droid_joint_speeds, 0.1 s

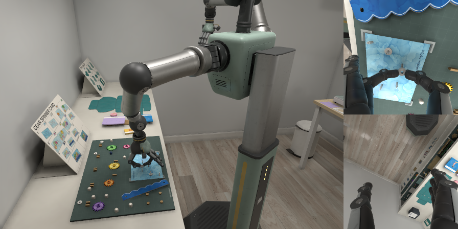R joints -33 147 29 79 -81 47 24, 557 -404 487, 0 0 -100, 0 100 0, 126, tips 0 -75 145, 23 74 147, 0 74 147, -23 74 147. L joints 71 96 -118 122 -48 -18 -13, 230 454 41, -2 -4 -100, 50 87 -5, 10, tips 0 17 129, 23 -92 138, 0 -11 131, -23 -92 138. Torso joints 832. Base. Camera -521 988 744, 65 -63 -42, -69 -72 1

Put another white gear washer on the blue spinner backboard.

[-0.01, 0.01, 0.00, -0.01, 0.00, 0.01, -0.01, 0.00, 0.000, 0.000, 0.000, 0.000, 0.000, 0.000, 0.000, 0.000, 0.000, 0.000, 0.000, 0.000, 0.00, -0.01, 0.00, 0.00, -0.01, 0.00, 0.01, 1.00, 0.000, 0.000, 0.000, 0.000, 0.000, 0.000, 0.000, 0.000, 0.000, 0.000, 0.000, 0.000, 0.000, 0.000, 0.000, 0.00]
